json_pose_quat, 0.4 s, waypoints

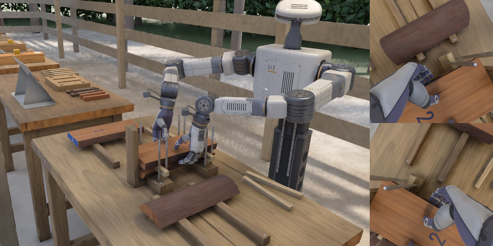R 560 -292 115, 44 62 -65, -10 -69 -72, 44, tips 16 21 124, 21 83 125, 4 78 125, -13 77 122, -27 84 109. L 591 -173 116, 10 -73 -67, -25 -67 70, 44, tips 15 -21 124, 20 -83 125, 4 -77 126, -13 -75 122, -27 -81 109. Base. Camera 1499 583 688, -73 -59 -35, -64 77 3
{"right": {"position": [0.560, -0.292, 0.115], "rotation": [0.372, -0.899, 0.133, -0.189], "gripper": 0.044, "thumb": [0.016, 0.021, 0.124], "index": [0.021, 0.083, 0.125], "middle": [0.004, 0.078, 0.125], "ring": [-0.013, 0.077, 0.122], "little": [-0.027, 0.084, 0.109]}, "left": {"position": [0.591, -0.173, 0.116], "rotation": [0.394, 0.909, -0.093, 0.098], "gripper": 0.044, "thumb": [0.015, -0.021, 0.124], "index": [0.020, -0.083, 0.125], "middle": [0.004, -0.077, 0.126], "ring": [-0.013, -0.075, 0.122], "little": [-0.027, -0.081, 0.109]}, "base": [0.000, 0.000, 0.000]}

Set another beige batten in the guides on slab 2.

{"right": {"position": [0.552, -0.292, 0.183], "rotation": [0.360, -0.908, 0.106, -0.187], "gripper": 0.037, "thumb": [0.015, 0.023, 0.124], "index": [0.021, 0.074, 0.125], "middle": [0.004, 0.070, 0.125], "ring": [-0.013, 0.069, 0.121], "little": [-0.027, 0.073, 0.109]}, "left": {"position": [0.590, -0.106, 0.133], "rotation": [0.362, 0.911, -0.173, 0.093], "gripper": 0.018, "thumb": [0.015, -0.026, 0.125], "index": [0.021, -0.076, 0.125], "middle": [0.004, -0.070, 0.125], "ring": [-0.012, -0.070, 0.121], "little": [-0.027, -0.071, 0.109]}}
